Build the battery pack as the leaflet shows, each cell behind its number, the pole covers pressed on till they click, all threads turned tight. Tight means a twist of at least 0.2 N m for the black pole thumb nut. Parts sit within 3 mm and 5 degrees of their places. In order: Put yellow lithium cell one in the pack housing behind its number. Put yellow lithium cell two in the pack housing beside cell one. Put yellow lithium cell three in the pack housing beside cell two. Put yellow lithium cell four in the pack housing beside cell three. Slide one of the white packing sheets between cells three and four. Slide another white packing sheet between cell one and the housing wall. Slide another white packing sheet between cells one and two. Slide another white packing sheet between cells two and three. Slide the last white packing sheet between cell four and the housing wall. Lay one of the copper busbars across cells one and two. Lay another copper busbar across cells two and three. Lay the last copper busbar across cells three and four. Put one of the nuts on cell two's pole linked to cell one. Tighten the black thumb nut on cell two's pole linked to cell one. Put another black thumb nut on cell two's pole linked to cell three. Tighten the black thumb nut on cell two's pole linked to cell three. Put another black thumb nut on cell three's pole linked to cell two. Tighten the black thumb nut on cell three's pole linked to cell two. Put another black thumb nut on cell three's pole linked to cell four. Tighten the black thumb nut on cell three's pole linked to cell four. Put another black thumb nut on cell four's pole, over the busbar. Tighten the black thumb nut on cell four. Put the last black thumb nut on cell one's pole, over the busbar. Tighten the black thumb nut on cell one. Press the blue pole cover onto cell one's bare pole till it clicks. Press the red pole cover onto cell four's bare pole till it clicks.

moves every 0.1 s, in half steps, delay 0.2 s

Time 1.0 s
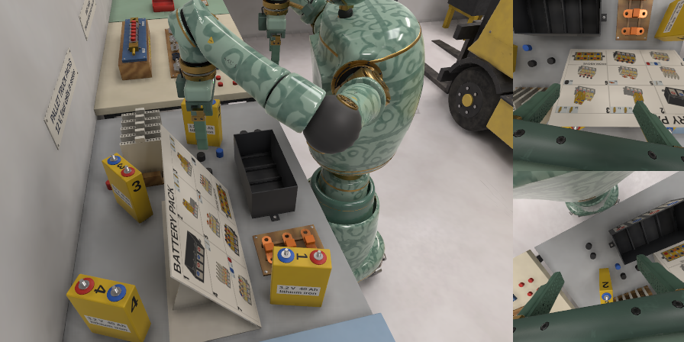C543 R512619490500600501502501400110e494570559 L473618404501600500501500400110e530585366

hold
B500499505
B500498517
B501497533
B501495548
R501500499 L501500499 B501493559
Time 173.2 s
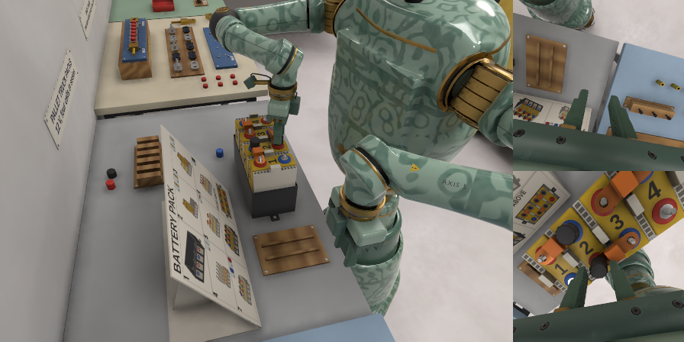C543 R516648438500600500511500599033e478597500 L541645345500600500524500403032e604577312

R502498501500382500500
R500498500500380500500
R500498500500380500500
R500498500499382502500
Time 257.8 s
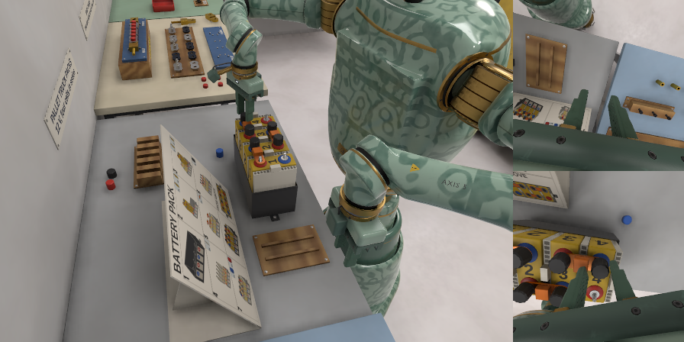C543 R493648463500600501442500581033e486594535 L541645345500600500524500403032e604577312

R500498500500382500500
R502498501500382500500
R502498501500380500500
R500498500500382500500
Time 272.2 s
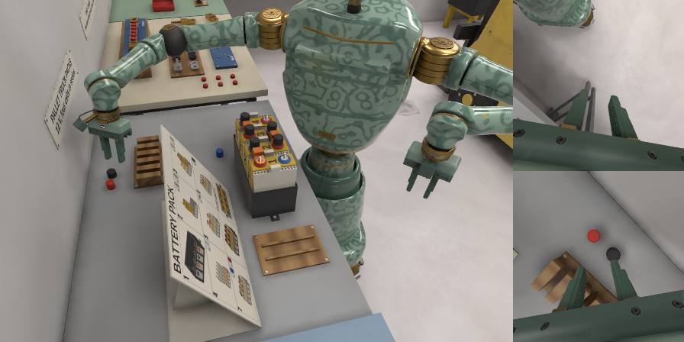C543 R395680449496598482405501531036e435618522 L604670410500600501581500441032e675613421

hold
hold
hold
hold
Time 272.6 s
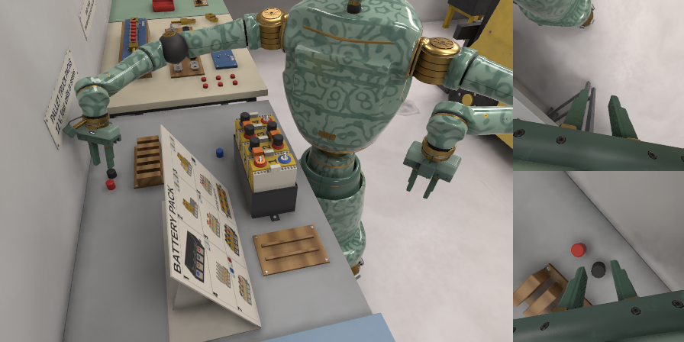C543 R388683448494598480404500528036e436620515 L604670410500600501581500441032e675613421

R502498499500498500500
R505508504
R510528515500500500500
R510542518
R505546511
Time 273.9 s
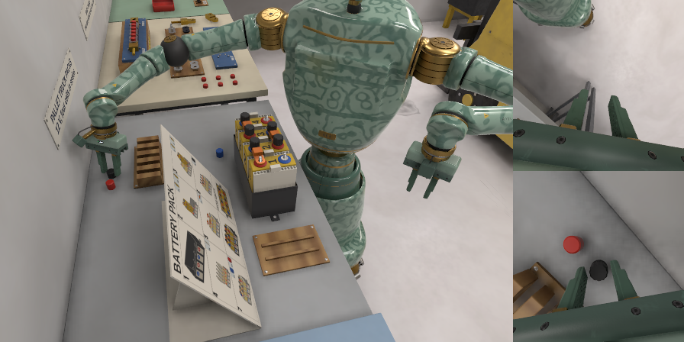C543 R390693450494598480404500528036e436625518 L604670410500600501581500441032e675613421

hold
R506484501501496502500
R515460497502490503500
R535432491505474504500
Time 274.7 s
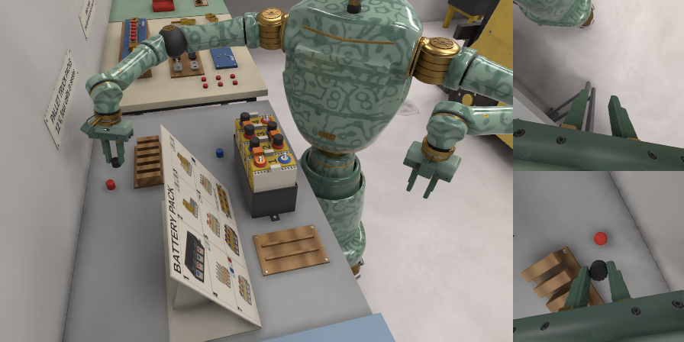C543 R400677447494598483400495503026e435618521 L604670410500600501581500441032e675613421

R583396477512436504500
R583394477512436504500e508438473
R585394478512434504500
R585392478511434502500
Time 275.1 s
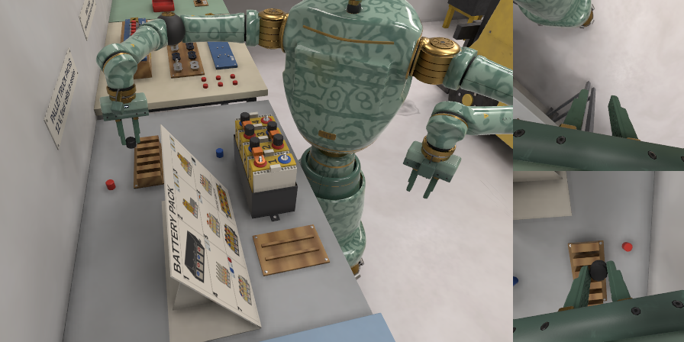C543 R417655443496599489410492456026e435608520 L604670410500600501581500441032e675613421

R585394478510436500500
R585404478510434500500
R585422478509434499500
R594454474511426498500
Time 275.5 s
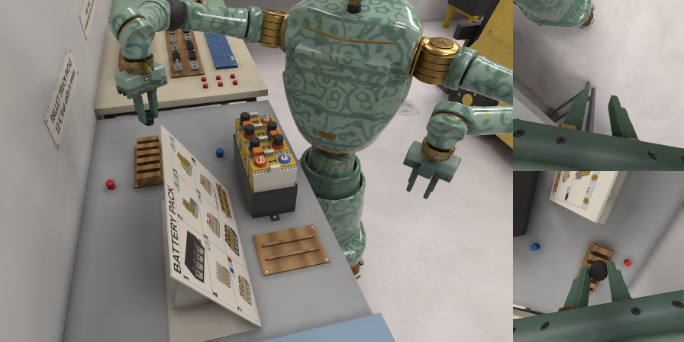C543 R435632438498600496442495419026e438594513 L604670410500600501581500441032e675613421

R610490470511414495500
R623516466511406495500
R625532467510402493500
R624538468509402489500
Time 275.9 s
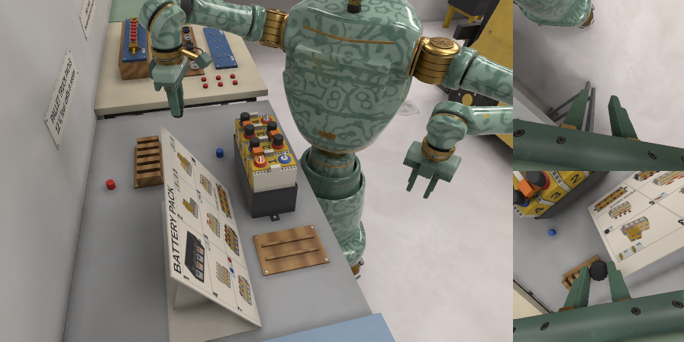C543 R457625432501600504498504400026e444585502 L604670410500600501581500441032e675613421

R624540468509404484500
R624540465509404484500
R623540466507406483500
R604538472506420484500
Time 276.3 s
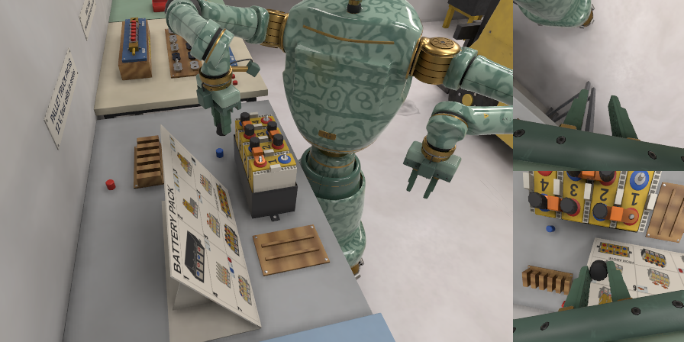C543 R484633425503599513566507425026e453585487 L604670410500600501581500441032e675613421

R574532481503442486500
R541520489500466490500
R517508496
R503502501
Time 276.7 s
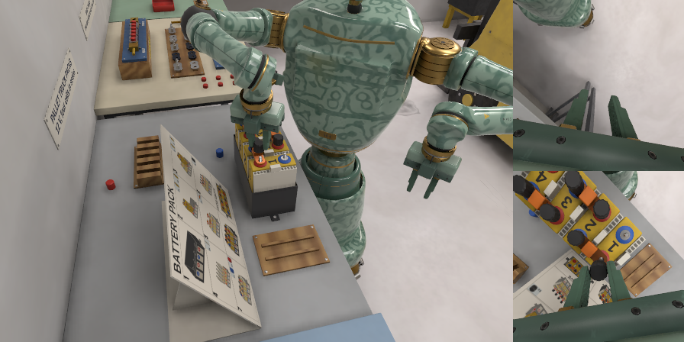C543 R503641420505598520595501470026e464587473 L604670410500600501581500441032e675613421

hold
hold
R500498500
R500500500
R498512504e494512499
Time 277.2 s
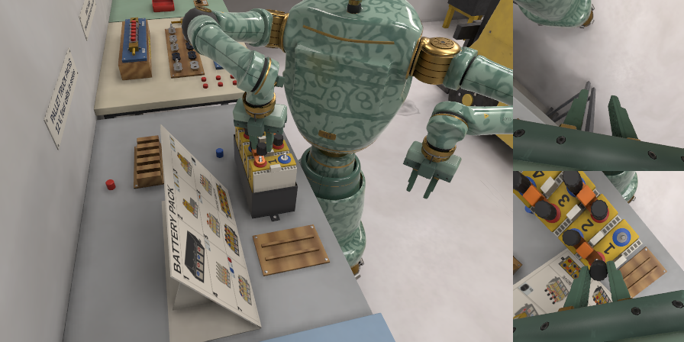C543 R504642419506598519596500472026e465588472 L604670410500600501581500441032e675613421

R494524509e487522502
R496526508
R498522504
R499520503
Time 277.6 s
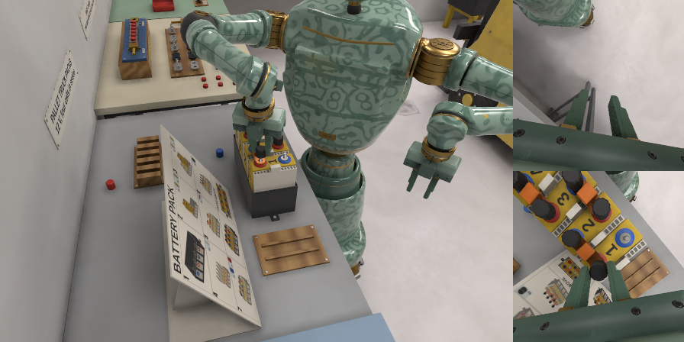C543 R504645420506598520596500472026e464591472 L604670410500600501581500441032e675613421

R500518500500508500500
R500518500500550500500
R501514497500594500500
R501506497499614498500
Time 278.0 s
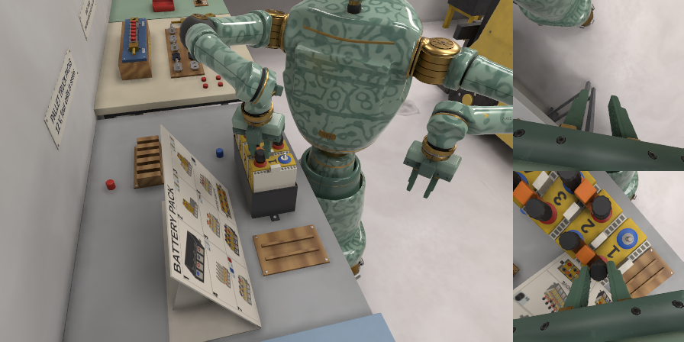C543 R503649421507598519594500465026e463593472 L604670410500600501581500441032e675613421

R499506498499618498500
R499506498501620497500e467546525
R499506496501620497500
R498506497499620498500
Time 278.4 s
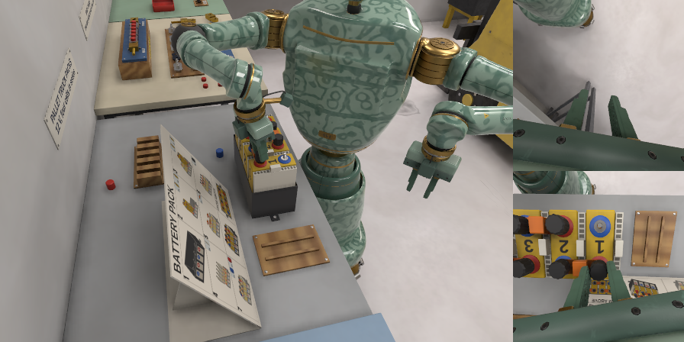C543 R504649421519598507537500407026e456600477 L604670410500600501581500441032e675613421

R498506497500620500500
R498506497500620500500
R498506497500622500500
R498506497500620500500e502522496
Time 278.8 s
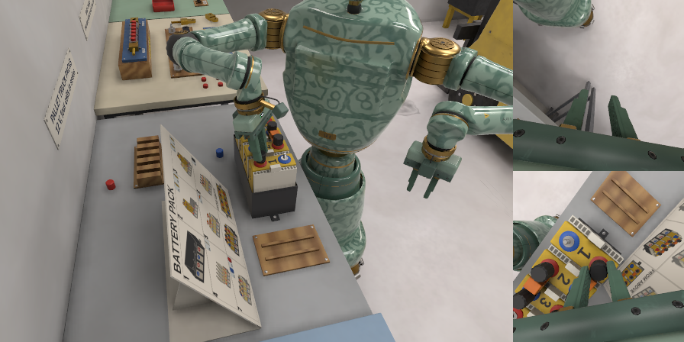C543 R504649420517598490450500413026e451607482 L604670410500600501581500441032e676613421

R497506499499620498500
R497506499499620498500
R497506499502620499500
R497506499501620497500
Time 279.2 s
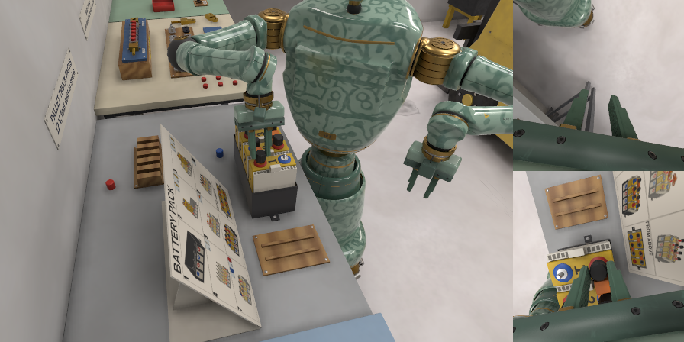C543 R503649420503598479401499485026e451610481 L604670410500600501581500441032e675613421

R498506501499620498500e527490472
R500506500499620498500e526474475
R500506500501620497500e527468476
R500506500499622498500e529476475
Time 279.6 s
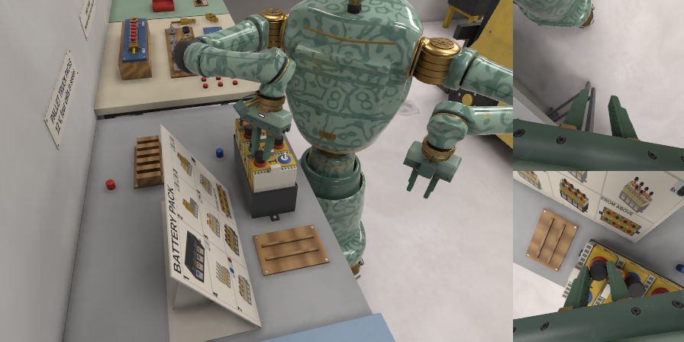C543 R503649420485598485426499568026e456608476 L604670410500600501581500441032e675613421

R501506502499620498500e525484480
R501506502499620498500
R501506502499620498500e517500486
R501506502499620498500e510496493
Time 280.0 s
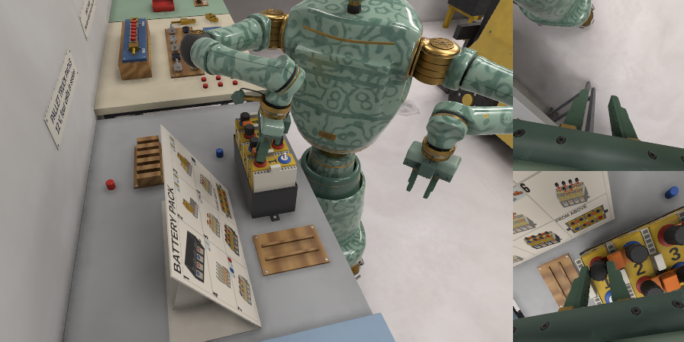C543 R503649421479598502507499600026e462602471 L604669410500600501581500441032e675613421

R500506500499620498500
R502506499499620498500
R502506499500612500500
R502506499500570500500
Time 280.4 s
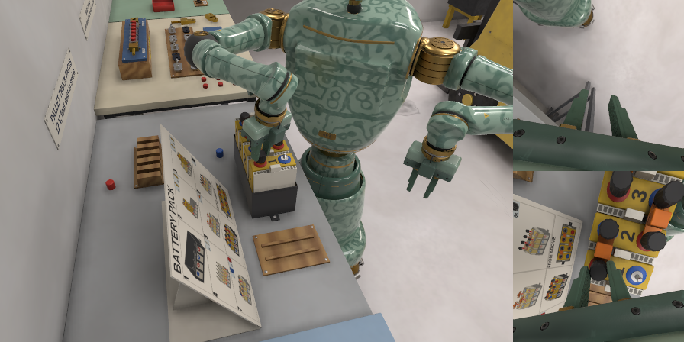C543 R503649421487598516576499565026e465602468 L604669410500600500581500441032e675613421

hold
hold
hold
R499502498493456490510
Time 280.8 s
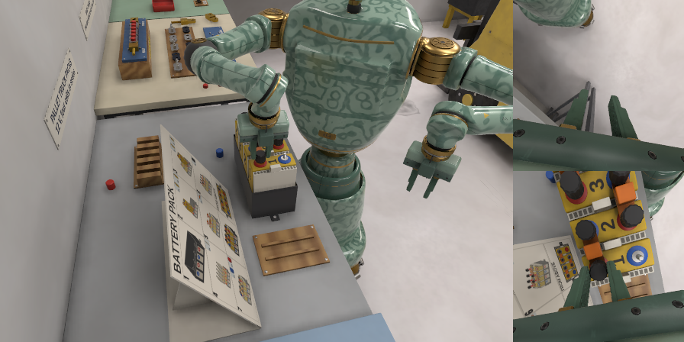C543 R503649421496598521598500518026e465606468 L604669410500600501581500441032e675613421

R501500497486412483507
R502496499483394483500
R501496502484392484500
R500498500485392489500
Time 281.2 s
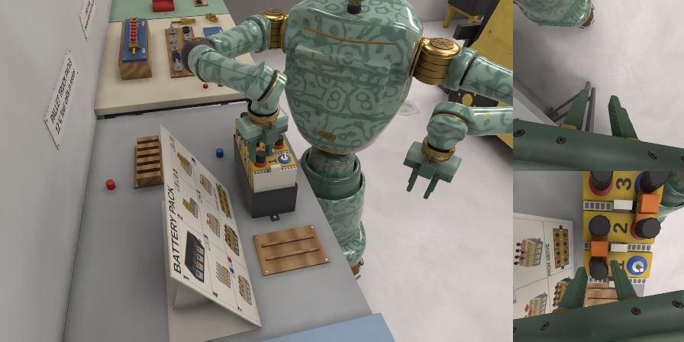C543 R503649420497599515587495548036e462606470 L604670409500600501581500441032e675613421

R499500498485392493500
R500498500489392495500
R501498502496392498500
R500498500498392501500
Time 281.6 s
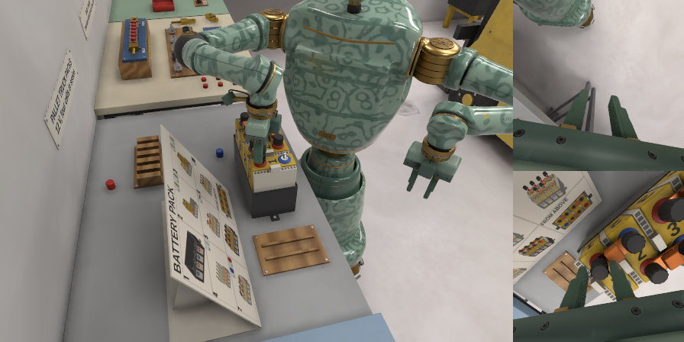C543 R503649420500600501513499599033e458604474 L604670410500600501581500441032e676613421

R500498500498392501500
R501500502500392500500
R501500502501392502500
R500498500499392503500e503486501
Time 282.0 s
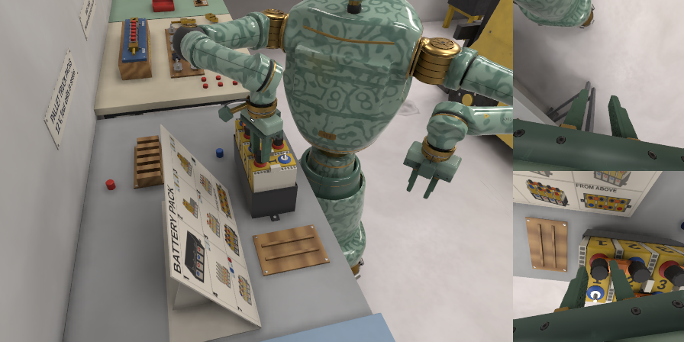C543 R503649420500600500436500577033e457600476 L604670410500600501581500441032e675613421

R500498500500390500500
R498498501500390500500
R498498501500392500500
R501500502498392501500
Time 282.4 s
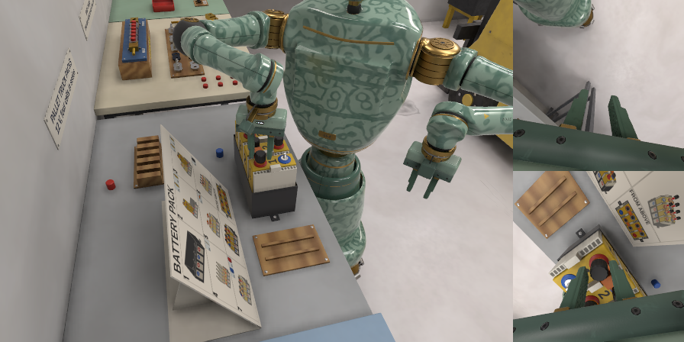C543 R503649420500600501400500506033e457596476 L604670410500600501581500441032e675613421

R501500502498392501500
R500498500500392500500
R500498500500390500500
R501500502501390502500
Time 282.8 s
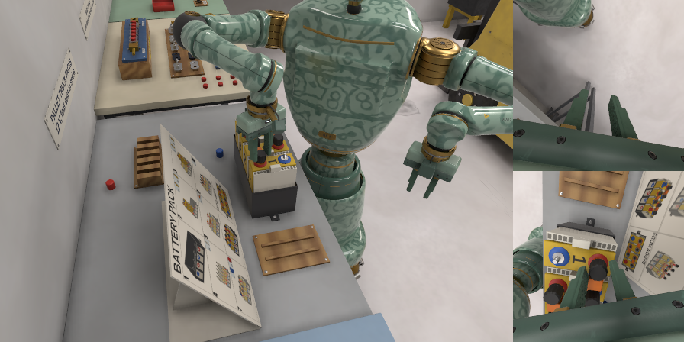C543 R503649420500600500428500431033e458593477 L604670410500600501581500441032e675613421

R500498500499392503500
R500498500498392501500
R501498502500398500500
R499500503500436500500
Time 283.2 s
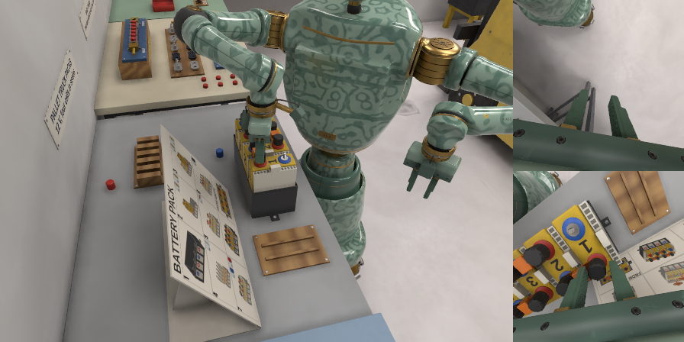C543 R503649420499600500501500400033e459589477 L604670410500600501581500441032e675613421

R500500500500478500500
hold
hold
R501498502500550500467
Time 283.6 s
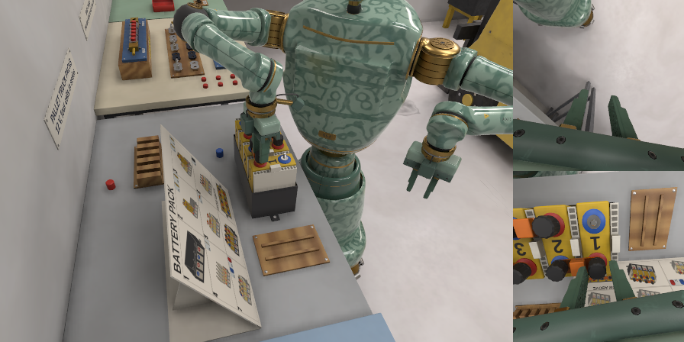C543 R503649420500600500539500408033e459588478 L604670410500600501581500441032e675613421

R501498502500600500500
R501500502499618498500
R501500502499618498500
R500500500501620497500e495522496
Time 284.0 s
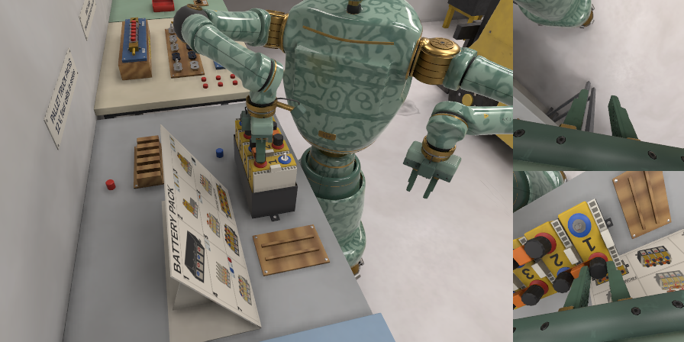C543 R503649420499600500493500400026e459589478 L604670410500600501581500441032e675613421

R502500499501620497500
R502500499499618498500
R500500500499618498500
R500500500501620497500
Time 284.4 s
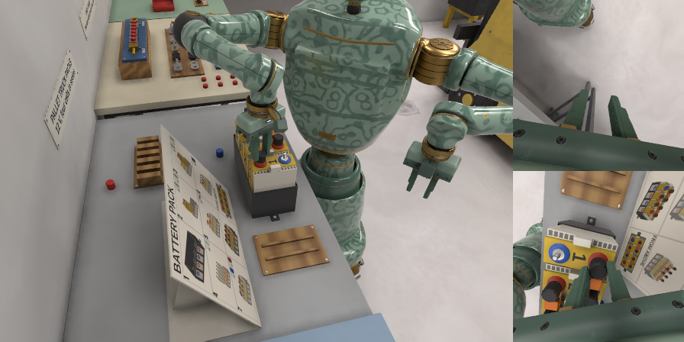C543 R503649420499600500417499444026e458592477 L604670410500600501581500441032e675614421

R500500500501620497500
R499500498499620498500
R499500498499620498500
R499500498498618497500
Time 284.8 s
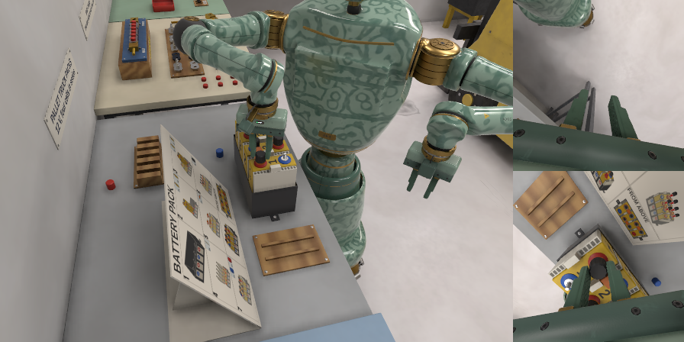C543 R503649421499600501404499529026e458596476 L604670410500600501581500441032e676613421

R499500498498618497500e494532499
R497500499499620498500
R497500499499620498500
R497500499497620499500
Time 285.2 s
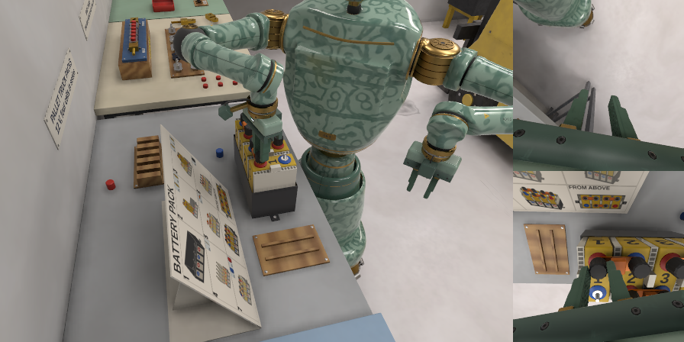C543 R504649420500600501463499593026e457601475 L604670410500600501581500441032e675613421

R497500499498620501500
R497500499500618500500
R497500499499618498500
R498500501499620498500
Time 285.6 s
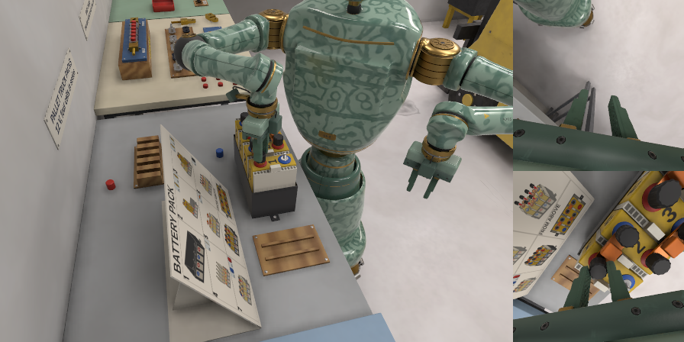C543 R504649420500600500550500586026e457606475 L604670410500600501581500441032e675613421

R498500501500612500500
R498500501500568500500
R498500501500524500500
hold
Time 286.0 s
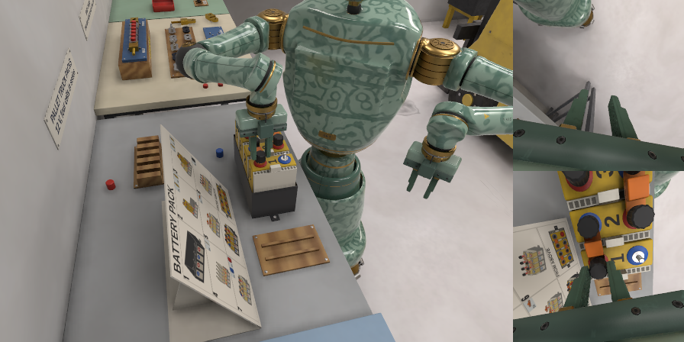C543 R503649420500600500598500522026e458611474 L604670410500600501581500441032e675613421

hold
R500498500500450500510e500496500
R500498500500400500507
R500498500500380500500
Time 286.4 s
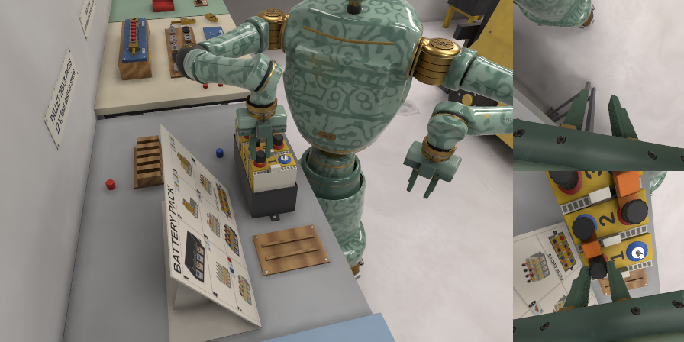C543 R503649420500600500598500522026e458612474 L604670410500600501581500441032e675613421

R501498502500380500500
R501498502498382501500
R501500502498382501500
R500500500500382500500
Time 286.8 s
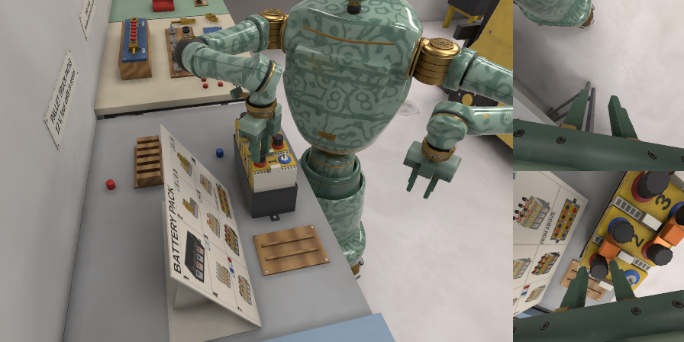C543 R503649420501600500545499589033e457607475 L604670410500600501581500441032e675613421

R500498500501380502500
R500498500498380501500
R501498502498382501500
R499498503500382500500
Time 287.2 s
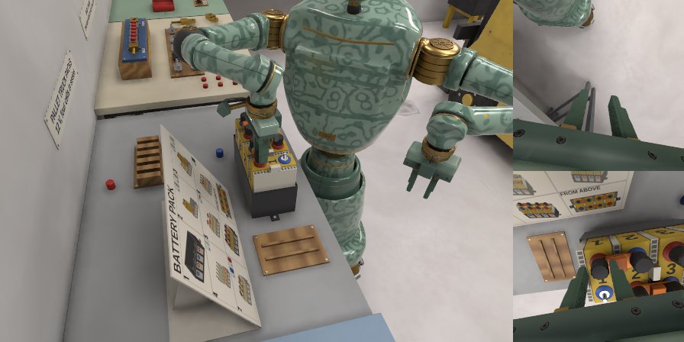C543 R503649420500600501458499591033e457601475 L604670410500600501581500441032e675613421

R500498500500382500500
R500498500500382500500
R501498502498380501500
R501498502498380501500
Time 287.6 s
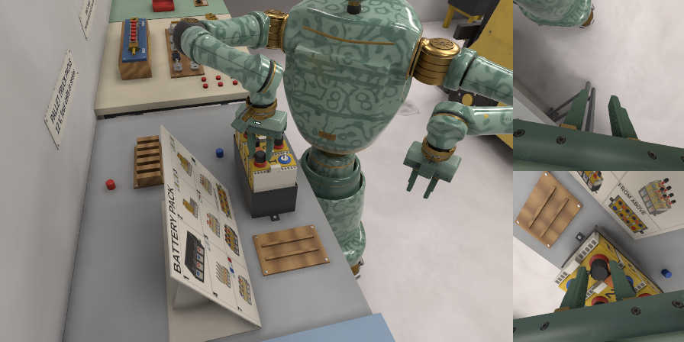C543 R503649420500600501406500535033e457596476 L604670410500600501581500441032e675613421

R498498501498382501500
R498500501501382502500
R500500500501382502500
R500498500500382500500
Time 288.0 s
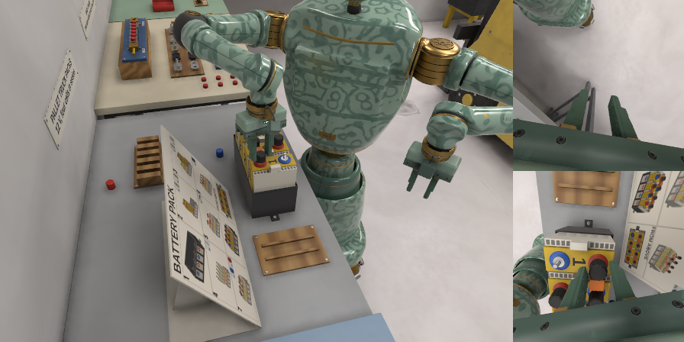C543 R503649420500600500421500439033e458592477 L604670410500600501581500441032e675613421

R501498502500380500500
R501498502498380501500
R501498502498382501500
R501498502500382500500
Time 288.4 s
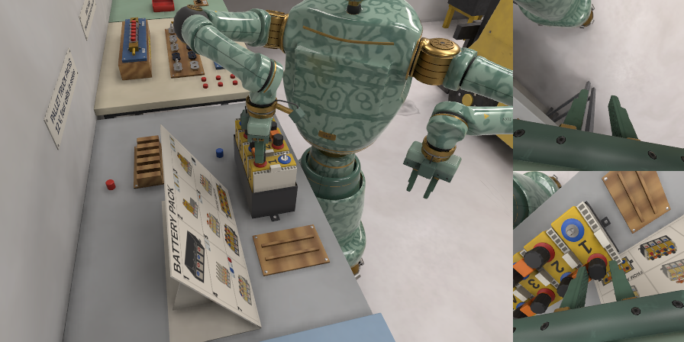C543 R503649420500600500498500400033e459589477 L604670410500600501581500441032e675613421

R500500500501388502500
R500500500499430503500
R501498502500476500500
hold
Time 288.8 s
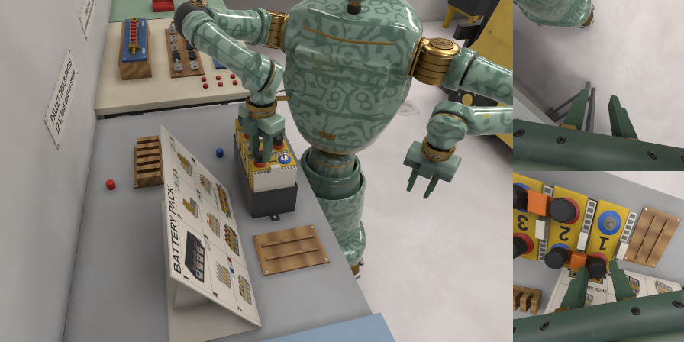C543 R503649420500600500572500431033e459587478 L604670410500600501581500441032e675613421

hold
R500500500500550500467
R500500500500600500500
R500500500500618500500e497520495
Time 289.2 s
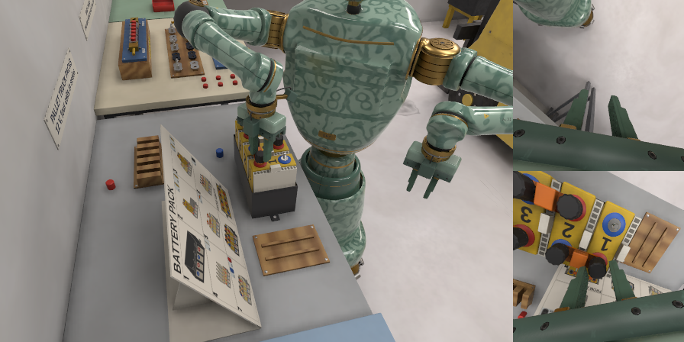C543 R503649420500600500572500431033e460586478 L604670410500600501581500441032e675613421

R503500501499620498500
R503500501499620498500
R502500499499618498500
R502500499499618498500
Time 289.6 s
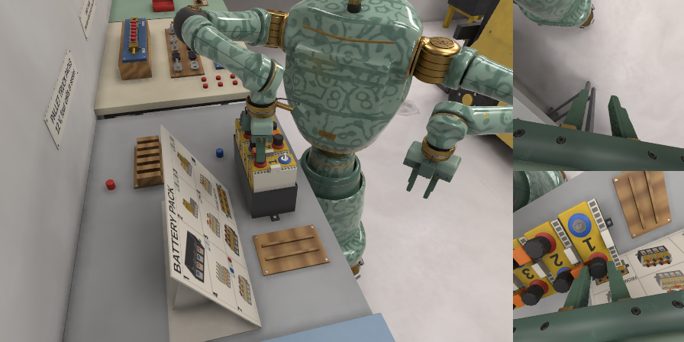C543 R503649420499600500492500400026e459589477 L604670410500600501581500441032e675613421

R502500499499620498500
R502498499499620498500
R502498499498618497500
R502498499498618497500
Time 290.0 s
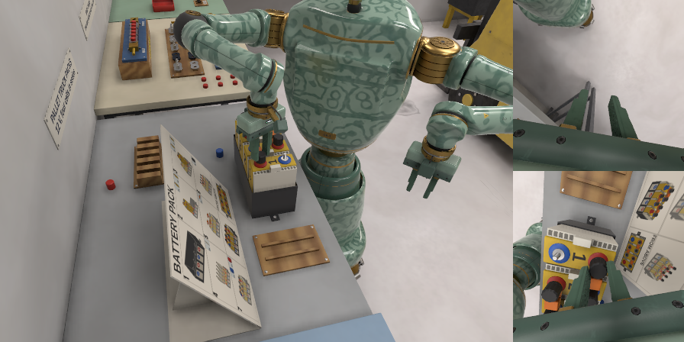C543 R503649420499600501417499444026e458592477 L604670410500600501581500441032e675613421

R501498497499620498500
R501498497499620498500
R499498498498618497500
R499498498498618497500
